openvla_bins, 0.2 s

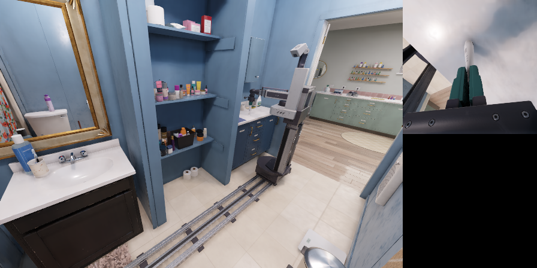R 705 -426 2161, -3 91 42, -31 -41 86, 5. Base. Camera 754, 3 -91 -42

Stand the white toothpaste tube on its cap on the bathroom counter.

128 129 128 128 128 128 0 128 128 128
